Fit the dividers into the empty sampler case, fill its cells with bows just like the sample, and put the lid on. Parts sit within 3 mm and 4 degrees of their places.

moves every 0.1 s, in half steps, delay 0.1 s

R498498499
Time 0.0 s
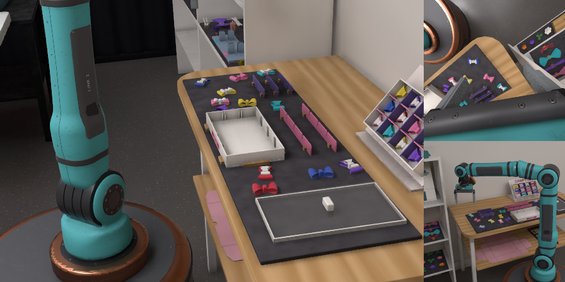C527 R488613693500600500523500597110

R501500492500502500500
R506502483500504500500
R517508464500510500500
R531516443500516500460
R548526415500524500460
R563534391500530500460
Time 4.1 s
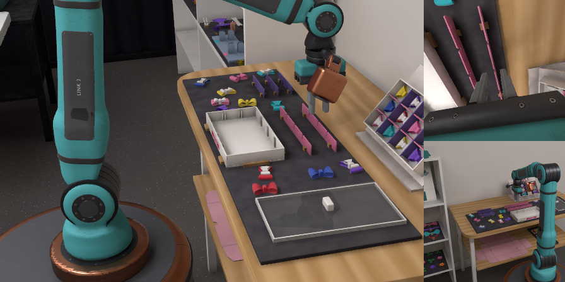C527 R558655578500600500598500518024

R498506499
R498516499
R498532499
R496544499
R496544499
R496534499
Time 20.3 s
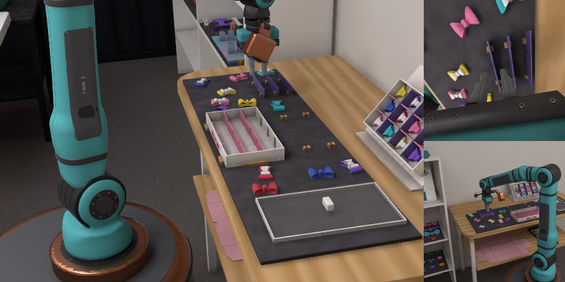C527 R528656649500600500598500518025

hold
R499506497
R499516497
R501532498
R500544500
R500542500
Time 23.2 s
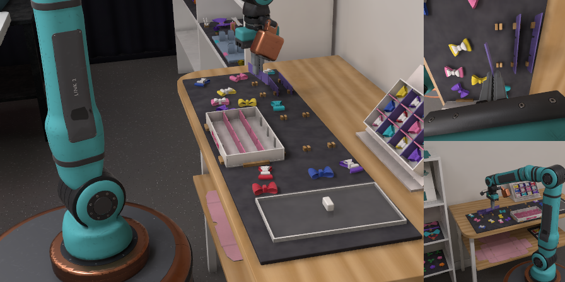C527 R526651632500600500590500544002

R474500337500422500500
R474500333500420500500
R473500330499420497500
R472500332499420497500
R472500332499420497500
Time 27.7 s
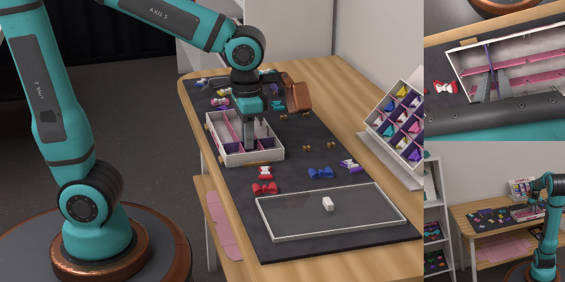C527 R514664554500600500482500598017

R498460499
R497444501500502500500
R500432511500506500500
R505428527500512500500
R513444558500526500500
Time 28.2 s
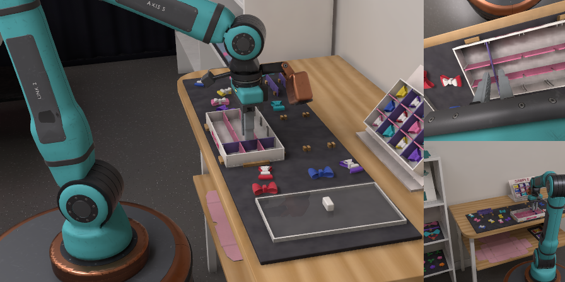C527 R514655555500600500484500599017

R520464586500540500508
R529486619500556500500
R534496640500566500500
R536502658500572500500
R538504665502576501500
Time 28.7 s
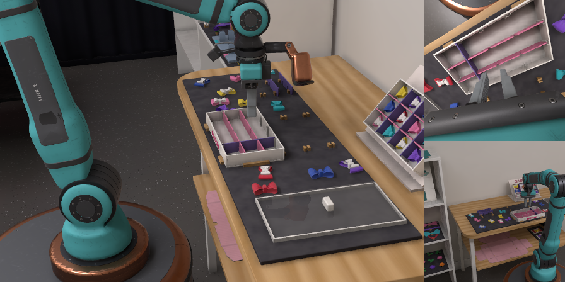C527 R519650573500600499515501599025

R538504669503578499500
R540504670503580499500
R540504670503580499500
R540504670503578499500
R540506670502578501500
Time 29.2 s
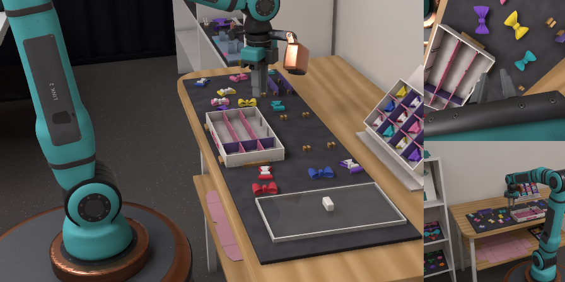C527 R527651606500600499562500578025

R538504669502578501500
R538504663502576501500
R535504653502572501500
R532508635502562501500
R525512611502552501500
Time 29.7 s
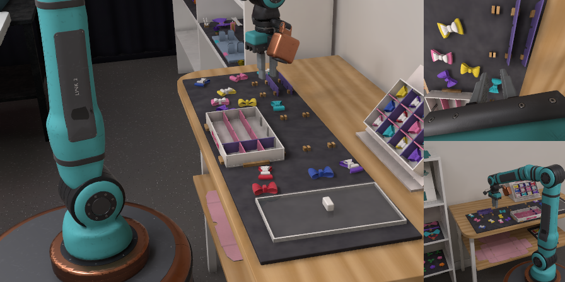C527 R534652637500600499592500538025

R517518576503536499500
R511522546503522499500
R505518521
R501510509
hold
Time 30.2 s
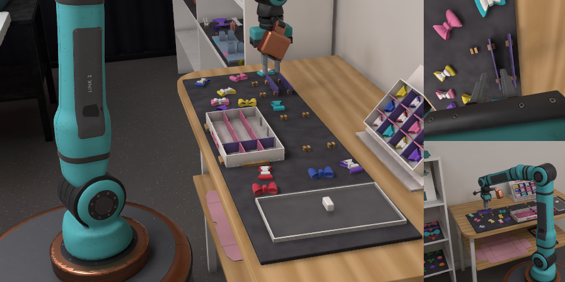C527 R537656650500600500598500519025

hold
hold
R498506499
R500514500
R501532498
R503542499
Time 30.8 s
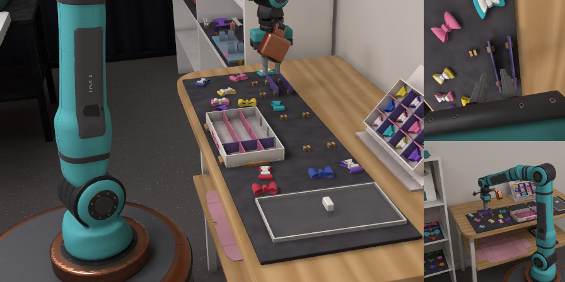C527 R537657650500600500598500518025

R501542498
R500532500
R498520499
R498510499
hold
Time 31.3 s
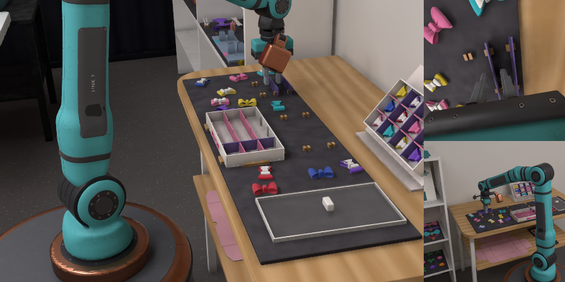C527 R538664650500600500598500518025

R498500499
R498498499500500500476
hold
hold
hold
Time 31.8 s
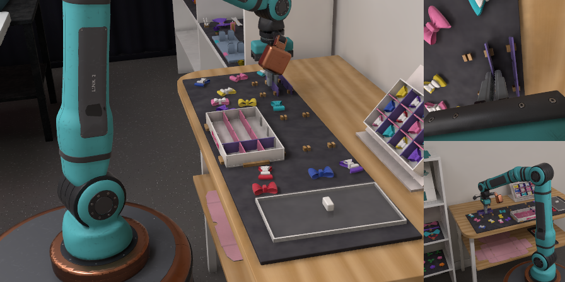C527 R538665650500600500598500518002

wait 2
R498488499
R498476499
R498458499
R497444497
R494432487500494500500
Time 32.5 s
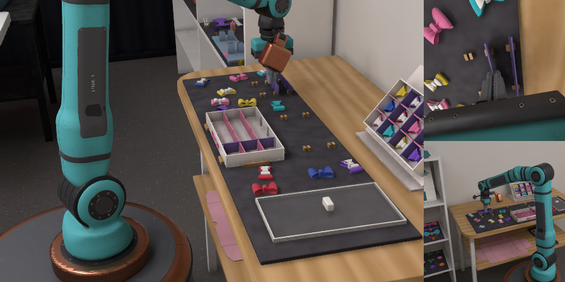C527 R538661650500600500598500518002

R489428471500486500500
R480442444500470500500
R471464415500454500500
R462484384500436500500
R453494359500424500500
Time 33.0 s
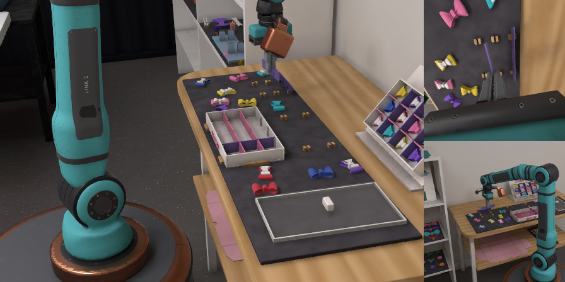C527 R535651642500600500594500534002

R448498345500416500500
R445500337498412499500
R443500335498408499500
R444500333498408499500
R444500333498408499500
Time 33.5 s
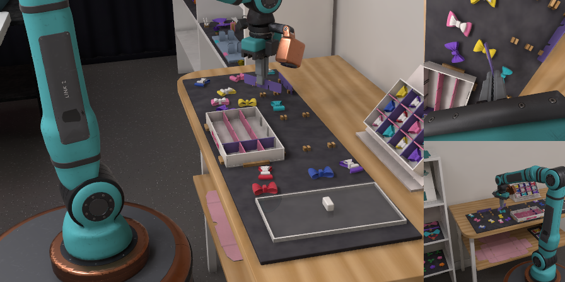C527 R526651612499600501560500580002

R443500335498408499500
R446502340498412499500
R448502351498418499500
R457506372498430499500
R464512395498442499500
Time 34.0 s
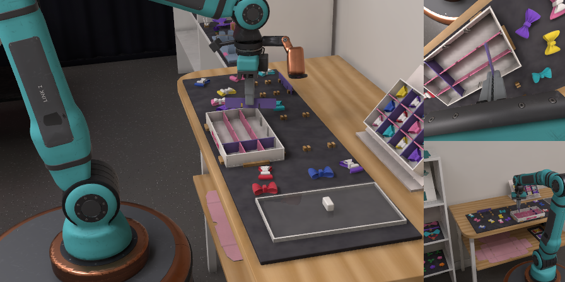C527 R516652581499600501506499600002

R476518427498460499500
R485522454498476499500
R492518476498488499500
R495510490
hold
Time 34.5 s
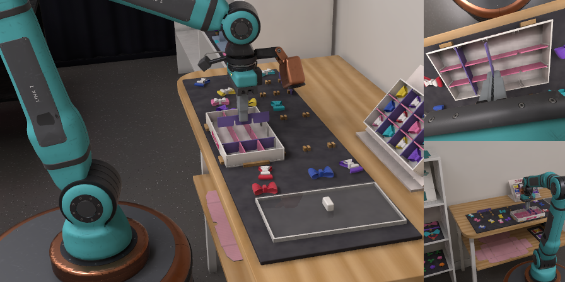C527 R512655569500600500483500599002

hold
hold
R497500501
R496504501
R494508500
R496510499
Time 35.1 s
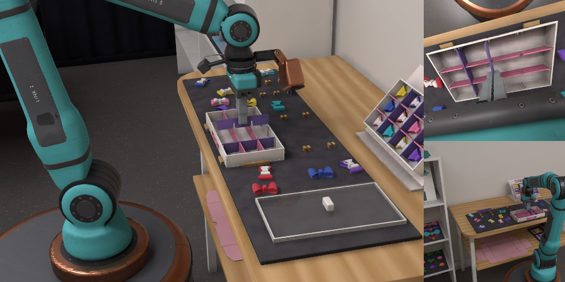C527 R511656569500600500482500598002

R498512499
R498514499
R497514501
R497514501
R497514501
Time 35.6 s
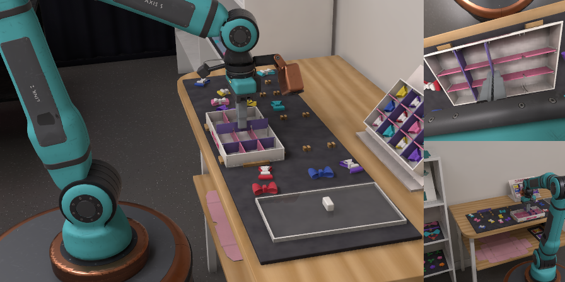C527 R511659569500600500482500598002

R498514499
R498514499
R500514500
R500514500
R500514500
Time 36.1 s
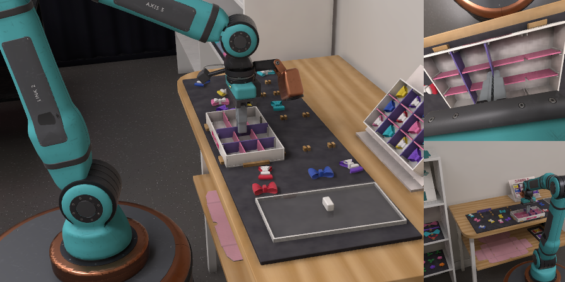C527 R511662569500600500482500598002

R498510499
R497506501
hold
hold
hold
R498498499500500500515
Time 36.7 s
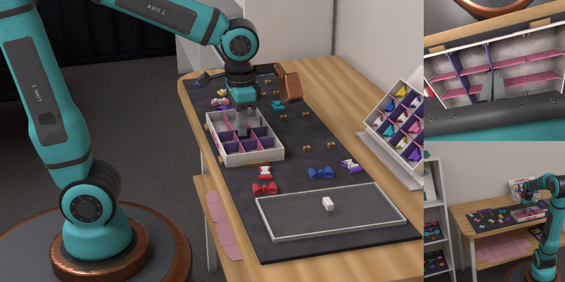C527 R511664569500600500482500598002

hold
hold
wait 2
R500488500
R500478500
R498460499
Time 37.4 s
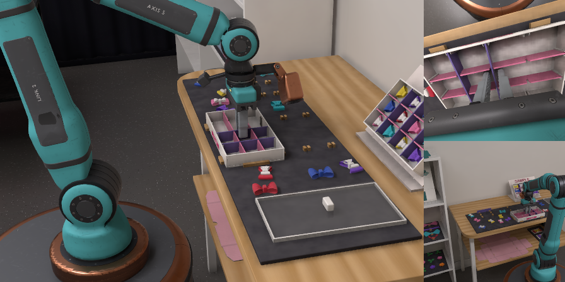C527 R511664569500600500482500598017

R499446502500502500500
R504432512500508500500
R511428529500516500500
R524442558500530500500
R534464587500546500508
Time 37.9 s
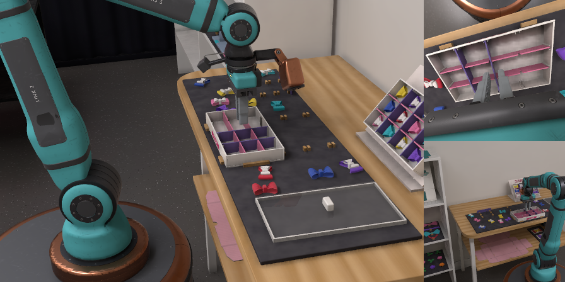C527 R512653571500600500487500599017

R550486618500564500500
R561498642500576500500
R566504656501584498500
R567504665503588499500
R569504668503590499500
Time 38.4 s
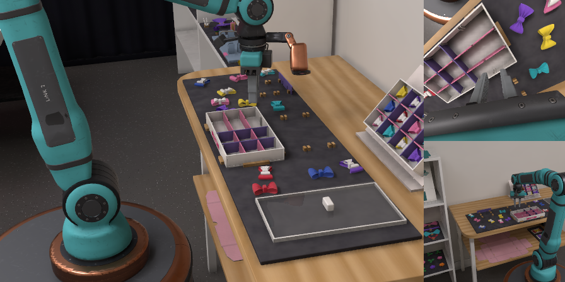C527 R523650595500600499531501595025

R570504668503590499500
R572506669502590501500
R570506668502590501500
R568506663502588501500
R565506654503582499500
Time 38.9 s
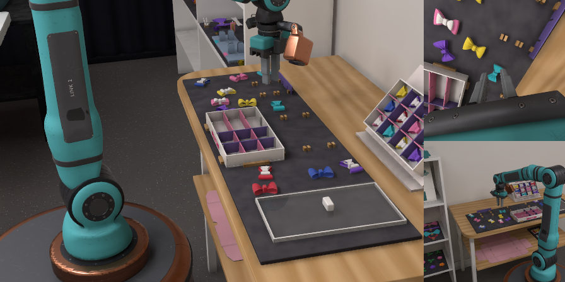C527 R537651627500600499580501560025

R556508633503572499500
R547512611503560499500
R532518576502542501500
R519520547502526501500
R509516522
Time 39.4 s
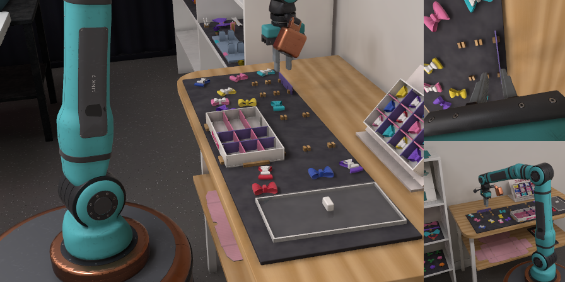C527 R546654650500600500598500522025

hold
R499502502501502498500
hold
hold
R498498499
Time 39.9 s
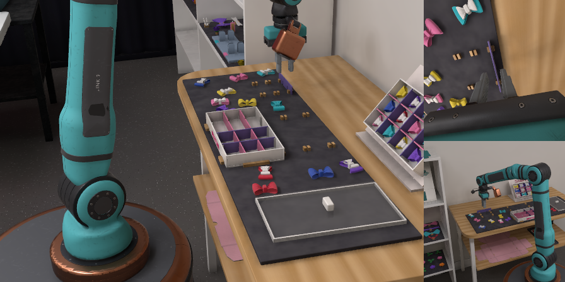C527 R547656652500600500598500518025

hold
R498506499
R501514498
R501532498
R503544499
R501544498
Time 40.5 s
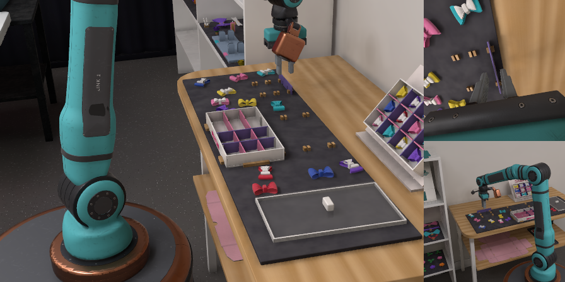C527 R548659652500600500598500518025

R500534500500500500500
R498520499
R498510499
hold
hold
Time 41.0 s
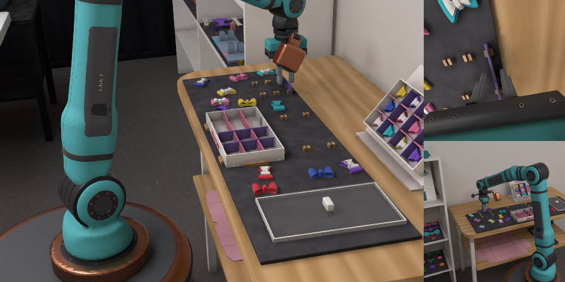C527 R548665652500600500598500518025

R499498497500500500476
hold
hold
hold
hold
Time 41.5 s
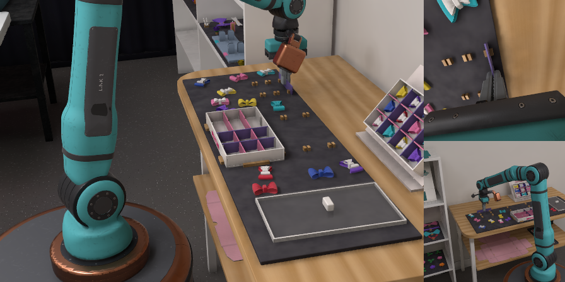C527 R548665652500600500598500518002

hold
R498488499
R498476499
R498458499
R497444497
R493432489500494500500
R485428477500484500500
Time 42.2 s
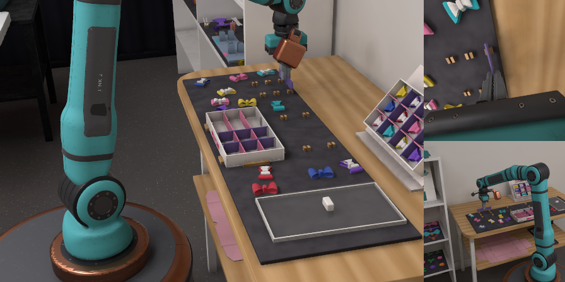C527 R548659652500600500598500518002

R472442454500470500500
R457462431500454500500
R443482405500438500500
R432492384500424500500
R425498368500414500500
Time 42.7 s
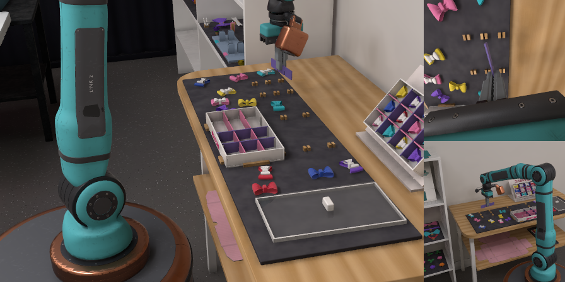C527 R543651643500600500593500538002

R419500360500408500500
R416500357500406500500
R414500356498404499500
R414500356498404499500
R416502357498406499500
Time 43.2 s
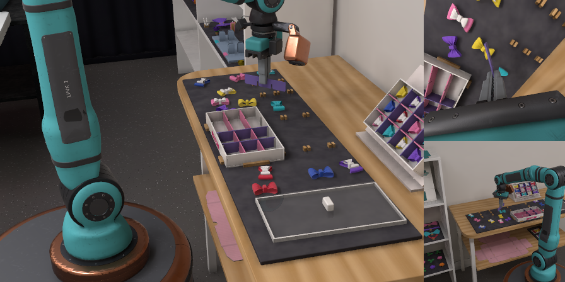C527 R526651614500600500549500587002

R422502365500412500500
R428502378500420500500
R440506397498432499500
R451512418498444499500
R467518443498462499500
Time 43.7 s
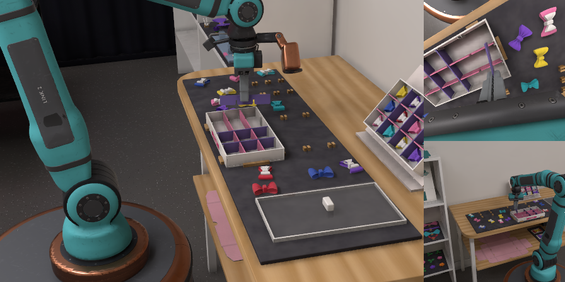C527 R513652591500600501500499600002

R479522465498476499500
R489516483
hold
hold
hold
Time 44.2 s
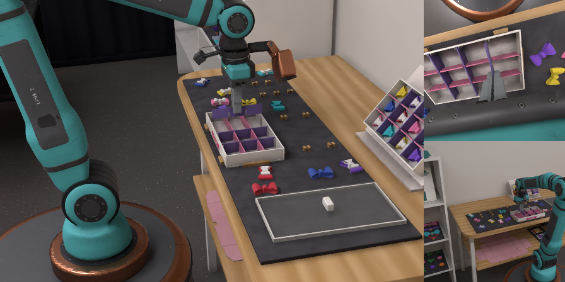C527 R509656584500600500482500598002

R498498499
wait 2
R496502501
R496506501500502500500
R496510501
R496512501
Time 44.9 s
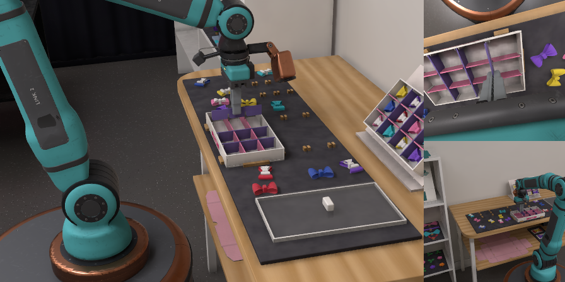C527 R509656584500600500482500598002

R498514499
R498514499
R498514499
R497514501
R497514501
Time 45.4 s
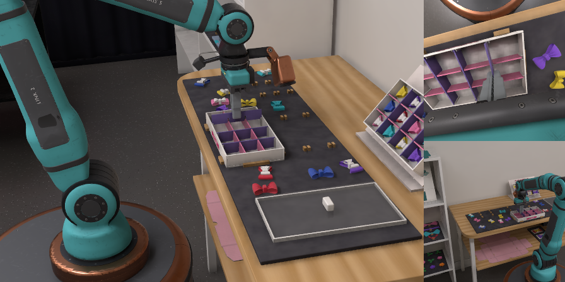C527 R509659584500600500483500598002

R497514501
R498514499
R498514499
R498514499
R498512499
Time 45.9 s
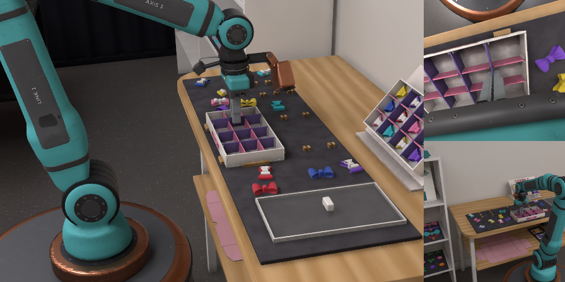C527 R509663584500600500483500598002

R498508499
hold
hold
hold
R497498501500500500515
hold
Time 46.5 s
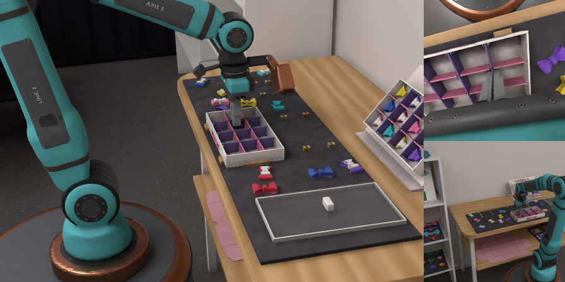C527 R509664584500600500483500598002

hold
R500498500
hold
R500490500
R498478499
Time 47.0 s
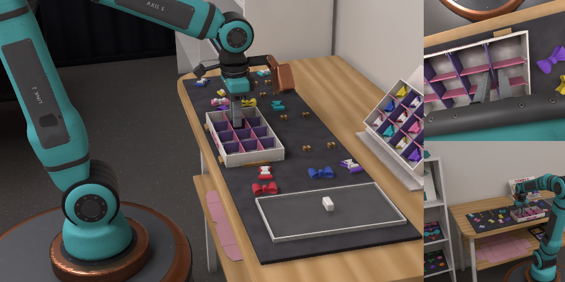C527 R509664584500600500483500598017

R498460499
R497444501
R500434511499502502500
R503432522500502506500
R508450548498506512500
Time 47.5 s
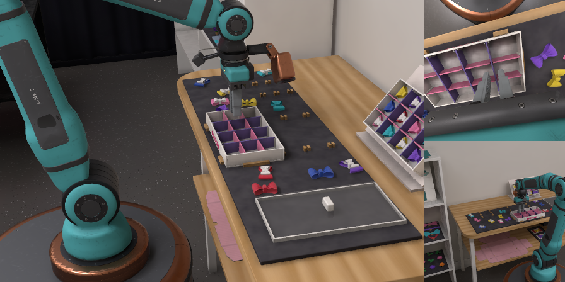C527 R509654585499600500483500599017

R514472571497510520509
R520494603496514528500
R523508623498516535500
R526514637498518540500
R526516637498518540500
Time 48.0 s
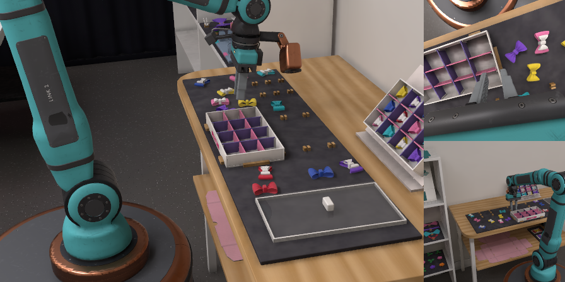C527 R513652603481598498492500600026

R522520625500516536500
R518522602500514530500
R511526570
R506524543502506511500
R501518520
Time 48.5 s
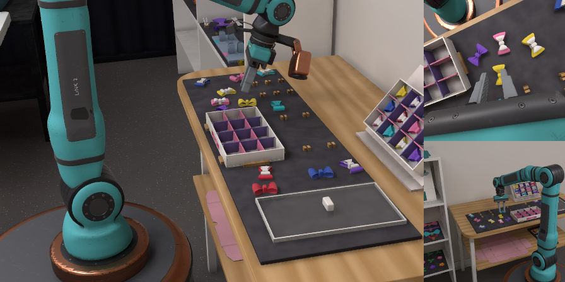C527 R516656622464593499500501600026

R500508506501502503500
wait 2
R498498499
hold
R498500499
R498512499
R499524497
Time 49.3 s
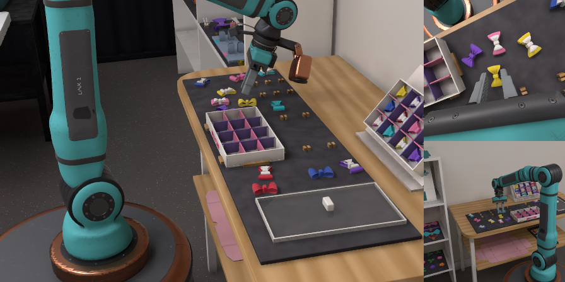C527 R516658623463593500501500600026

R501534498
R499536497
R498526499
R498516499
hold
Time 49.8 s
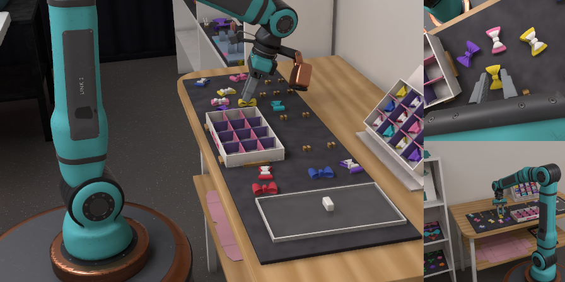C527 R517664623462593500501500600026

hold
hold
R498498499500500500497
hold
hold
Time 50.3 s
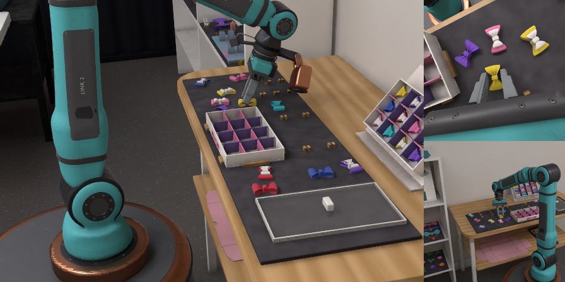C527 R517665623462593500501500600023

R498498499500500500497
hold
R499498497500500500497
hold
R499498497500500500497
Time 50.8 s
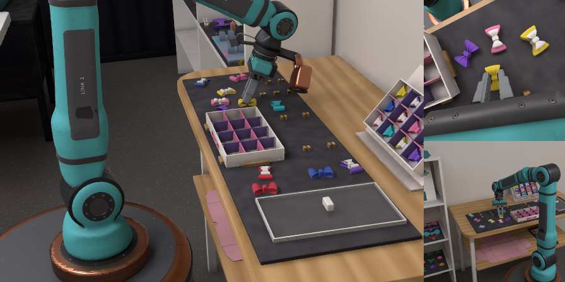C527 R517665623462593500501500600017

hold
R498498499500500500497
hold
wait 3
R498488499
R498476499
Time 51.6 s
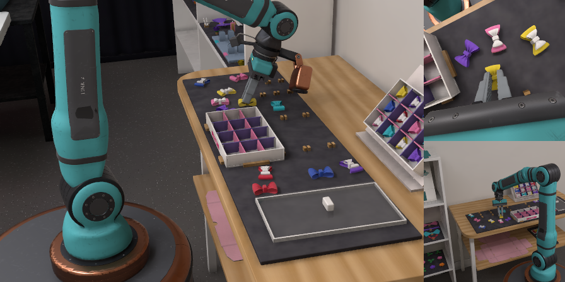C527 R517665623462593500501500600012

R498458499
R499444497501502498500
R497434490501512498500
R497432480500526500500
R496444464500550500500
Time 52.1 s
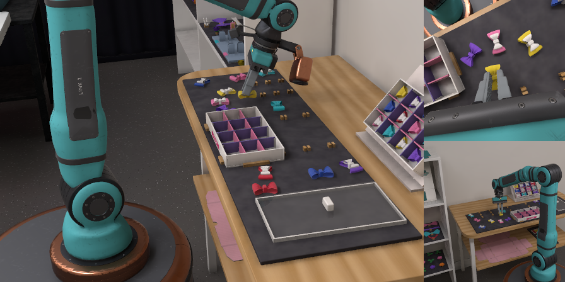C527 R517656623463593501503500600012

R499462451500570500500
R499482438500588500500
R499492432500598500500
R499498427500602500500
R501500426500602500500
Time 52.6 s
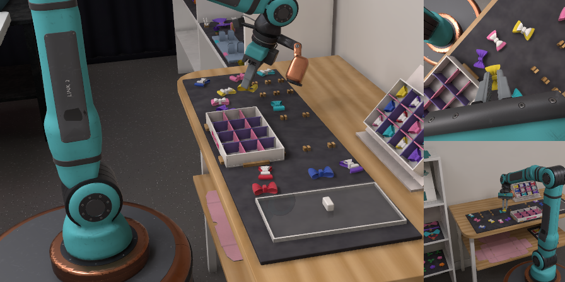C527 R517651612468593519552500586012

R502502424500600500500
R503504427500598500500
R502508435498588499500
R503514446498574499500
R502518460498552499500
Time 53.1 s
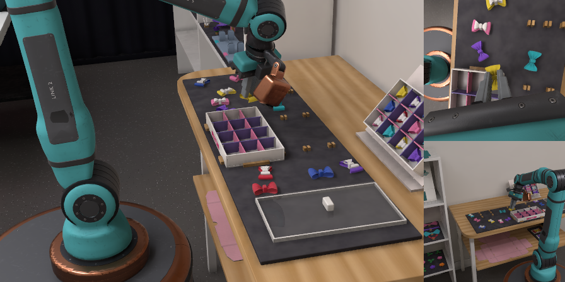C527 R518652600484592535591500541012

R501522475498532499500
hold
R499508496
R499502497
hold
